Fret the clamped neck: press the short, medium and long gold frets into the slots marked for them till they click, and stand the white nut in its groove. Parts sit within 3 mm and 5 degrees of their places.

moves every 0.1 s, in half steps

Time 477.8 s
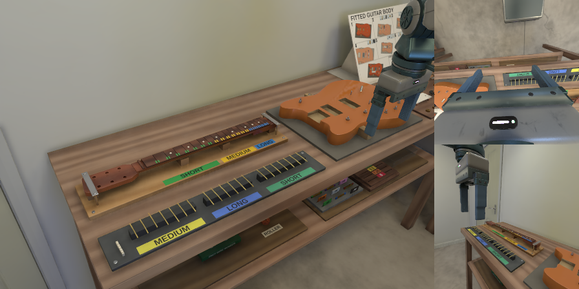C536 R595604409500600499415500447110e592514327

hold
B505500500
B517500500
B533500501
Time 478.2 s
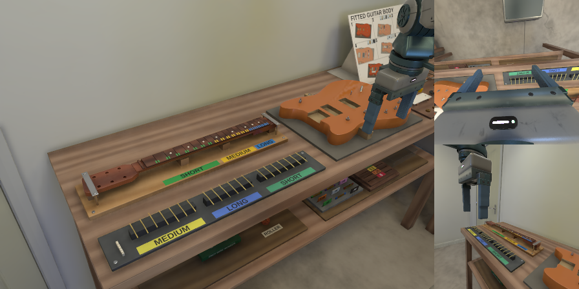C536 R594604412500600500415500447110e591514329

B547500501
B554500501
B555500501
B550500501
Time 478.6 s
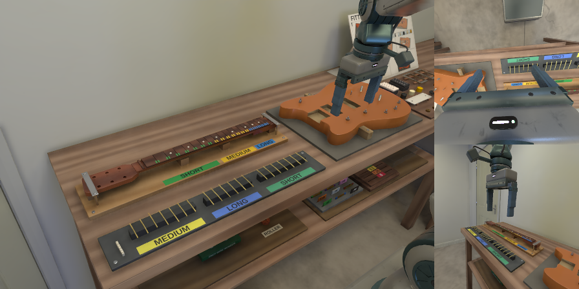C536 R581604431500600499415500447110e579514346

B540500501
B525500500
hold
hold
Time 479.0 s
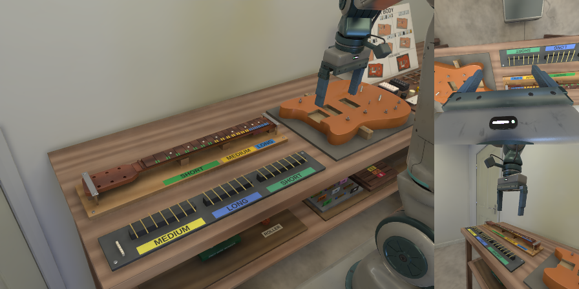C536 R576604439500600499415500447110e573515357

hold
hold
hold
hold
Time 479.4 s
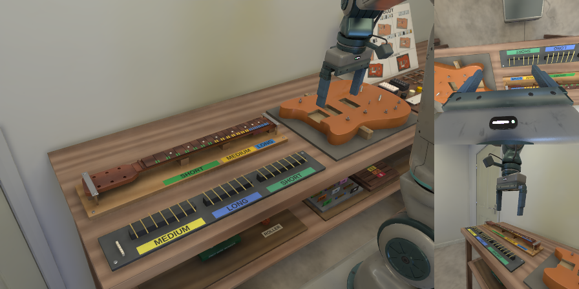C536 R576604438500600499415500447110e573514356

R483504491500492500460
R463508483500482500460
R439514473500474500460
R425516464500470500482
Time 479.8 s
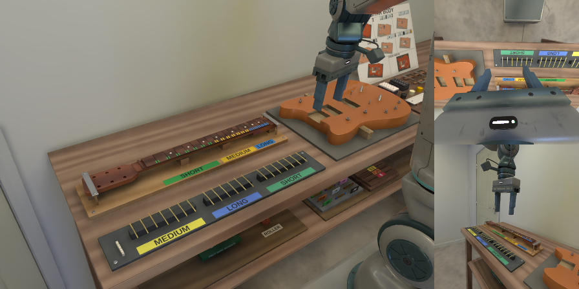C536 R568607434500600499423500436062e573514354

R411522459500468500500
R404524454500466500500
R400524453500468500500
R400524453500468500500
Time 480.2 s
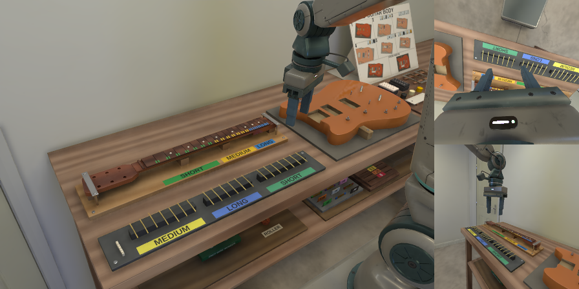C536 R548611425501600500440500420062e572513350

R400526453500468500500
R401528454499468501500
R401528454500468503500
R401528454500468503500
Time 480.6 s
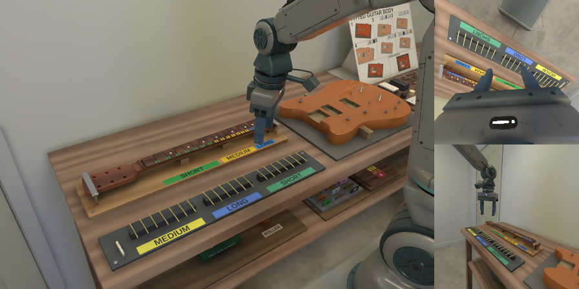C536 R527617415500600500461500408062e567514350

R400528453500466500500
R400530453500466500500
R401530454500468500500
R403530453500468503500
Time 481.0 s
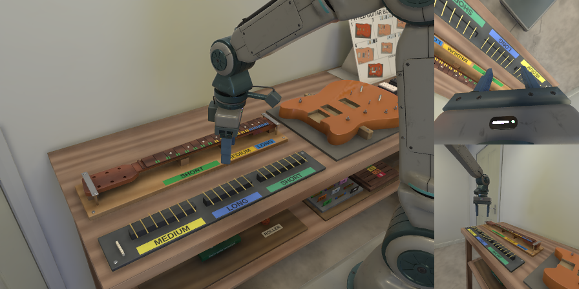C536 R506623405501600500484500401062e558516352

R401532454500468503500
R403534453500468500500
R403534453500468500500e435526505
R404536454500468500500
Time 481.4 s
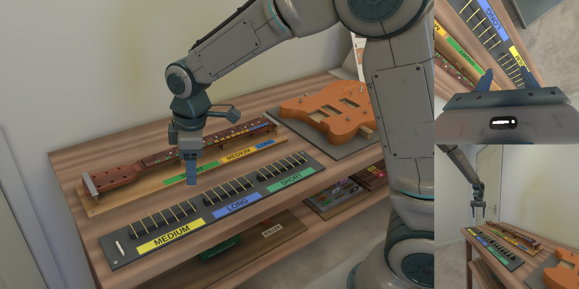C536 R486631396501600500507500400062e546521354

R405538456501468501500
R405542456500468503500
R405544456499468501500
R410548457500468500500
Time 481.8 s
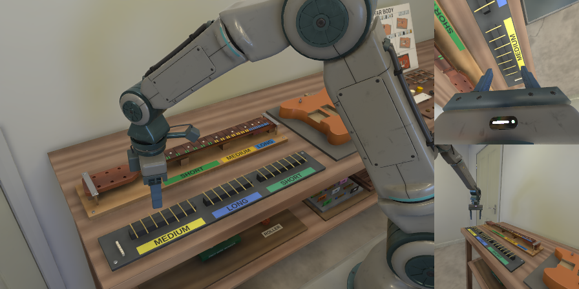C536 R466640386501600500530499405062e532528356

R421552463501468501500
R436552470500468503500
R459546481499472501500
R476538490500478500500
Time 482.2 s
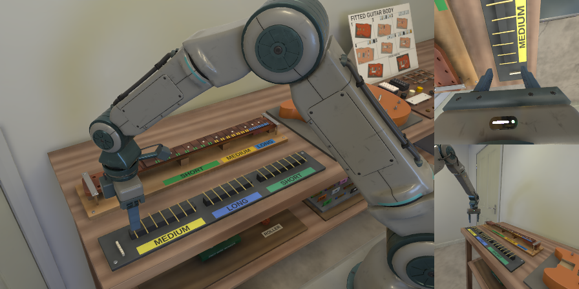C536 R454650381501600500550499414062e521537357

R492522497
hold
hold
hold
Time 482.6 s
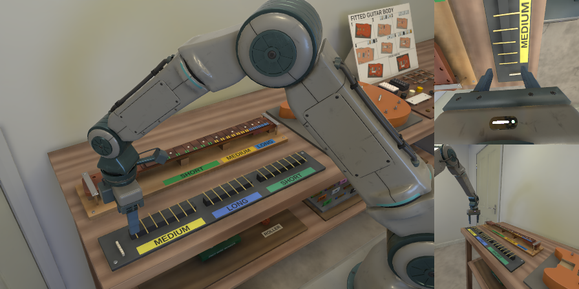C536 R454652381500600500553500415062e519539358

R506508500
R511518500500498500500
R513532501
R511540500
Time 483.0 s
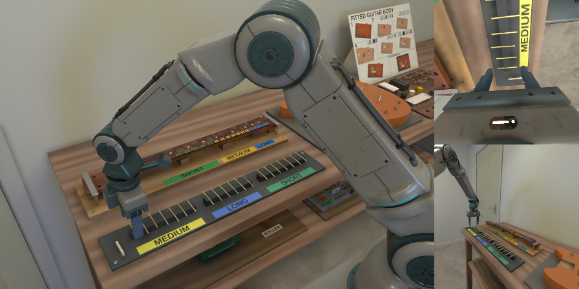C536 R456657381500600500553500415062e519540359

R506536500
R503526500
hold
hold
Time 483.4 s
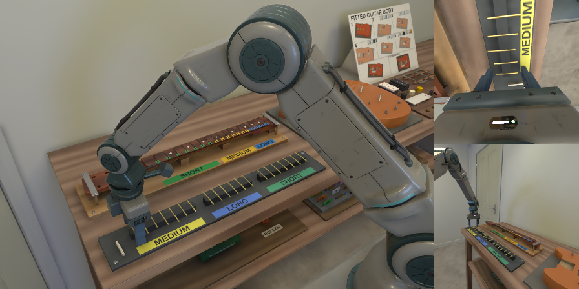C536 R456661381500600500553500415062e517542360

R500500500
hold
R500500500500500500460
R500498500501500501460
R500498500500500500460
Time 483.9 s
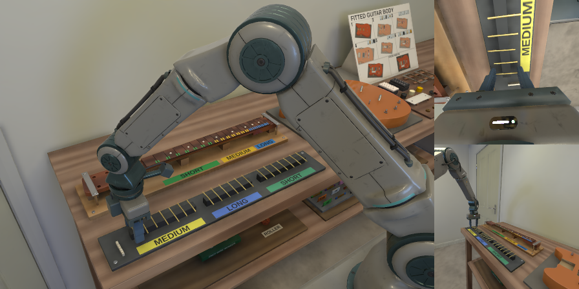C536 R456661381500600500553500415046e517542360

R500500500500500500490
R500500500500500500490
R503488500500500500490
R503474503
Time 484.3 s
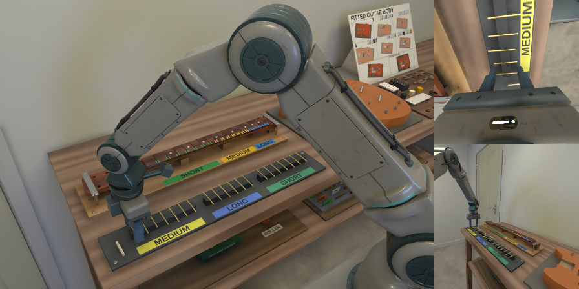C536 R456660381500600500553500415046e517541359

R503462517
R504456538
R505456565
R508462585e515498530
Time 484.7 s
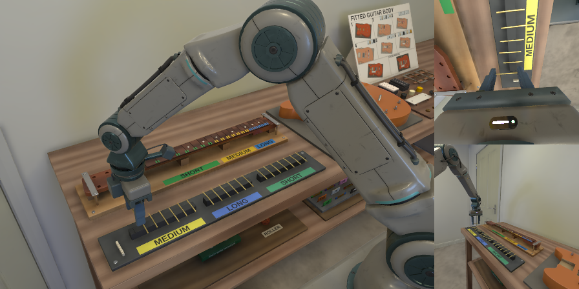C536 R457652388500600500553500415046e521539362

R511472596e510506535
R509480598
R511484599
R509488600
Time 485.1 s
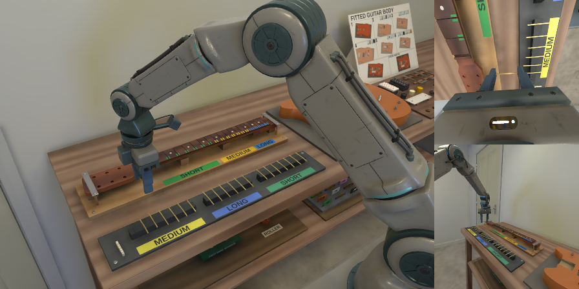C536 R459647408500600500553500415046e523541370

R509492600
R509496598
R511500591
R510504581
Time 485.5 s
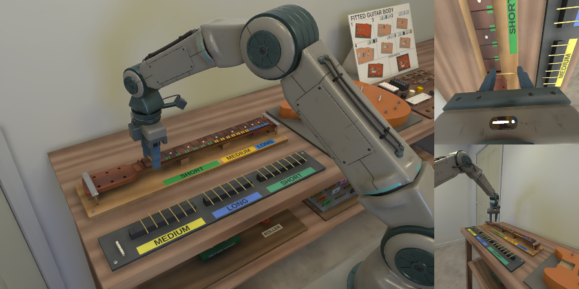C536 R461646428500600500553500415046e523548381

R505508559
R503512537
R503508517
hold
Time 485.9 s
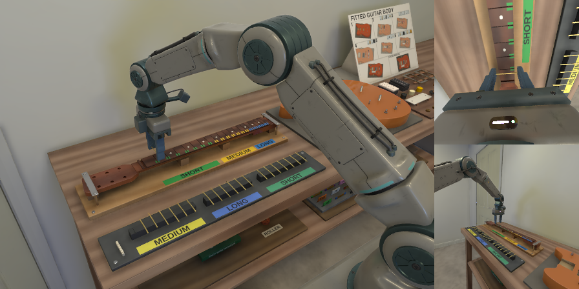C536 R462648437500600500553500415046e523552386

R500500500
hold
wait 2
R499510499
R499520499
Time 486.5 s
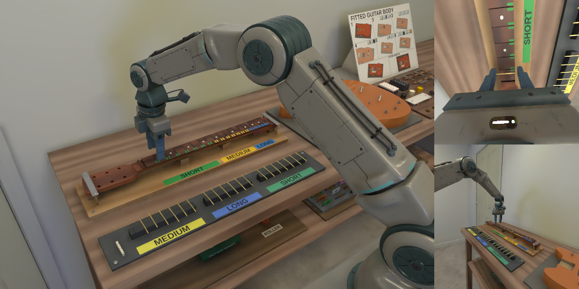C536 R462648437500600500553500415046e523553386

R499524499
R500520500
R500518500
R500518500
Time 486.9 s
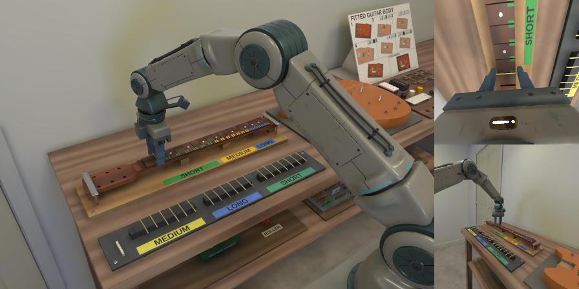C536 R461653437500600500553500415046e522555387

R500520500
R501520501
R501510501
R501496501
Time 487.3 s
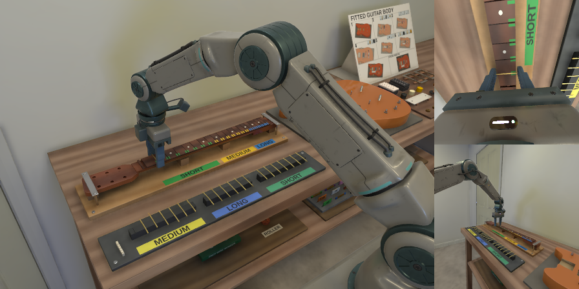C536 R461654437500600500553500415046e522555387

R503492500
hold
hold
R501492501500500500514
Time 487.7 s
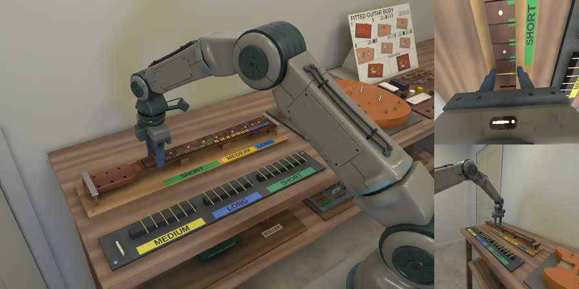C536 R461654437500600500553500415046e522555387

hold
hold
hold
R499496499
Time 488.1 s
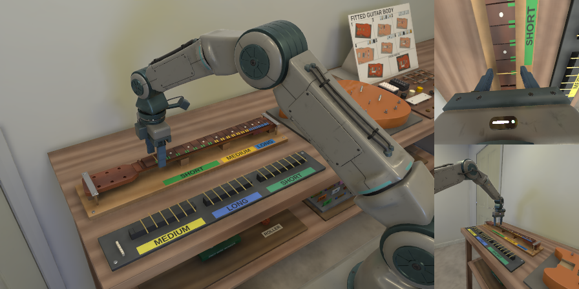C536 R461653437500600500553500415060e522555387

R501484499
R501474484
R500472460
R499474431
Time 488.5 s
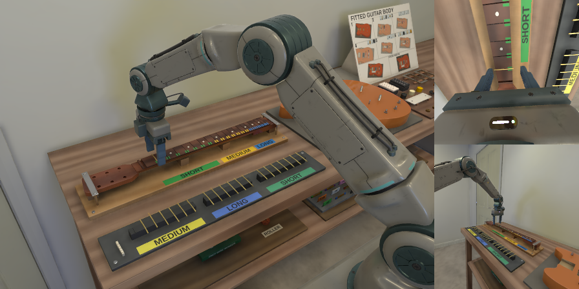C536 R462649434500600500553500415060e523551384

R500482407
R500492395
R499500391e502460439
R500506393
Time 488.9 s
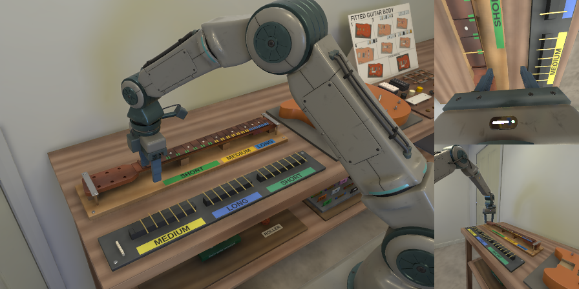C536 R461647413500600500553500415060e525541373

R500512393
R502522397
R499532402
R499538419
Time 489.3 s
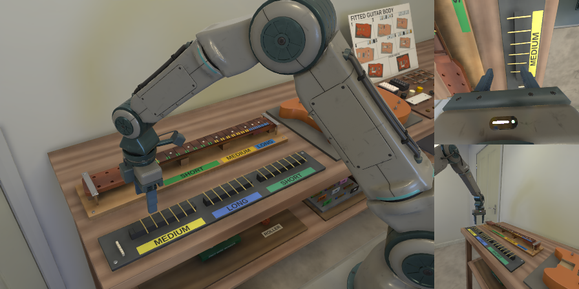C536 R461651392500600500553500415060e524537363

R499544448
R500544475
R500536492
R500524497
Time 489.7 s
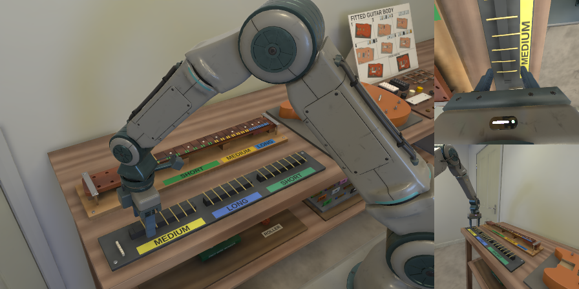C536 R461659384500600500553500415060e520539361

hold
hold
hold
hold
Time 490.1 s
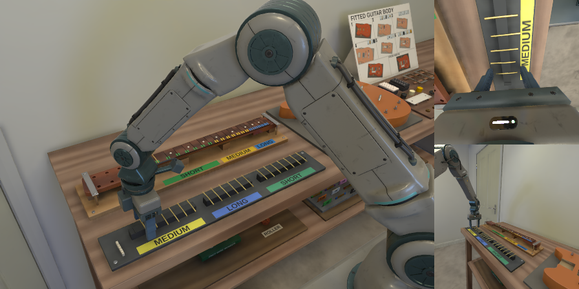C536 R461661384500600500553500415060e520540361

R501500501500500500460
R500500500500500500460
R500500500500500500460
R500500500500500500490
R501498501500500500490
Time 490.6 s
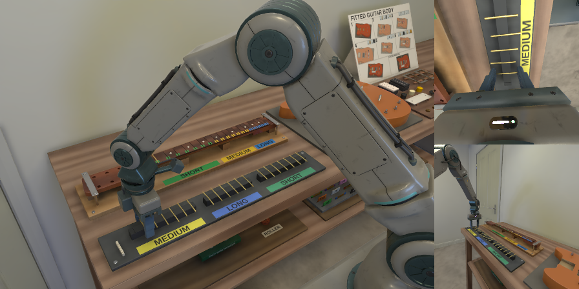C536 R461661384500600500553500415046e520540361

R501488501500500500490
R500476503
R503462517
R504454538
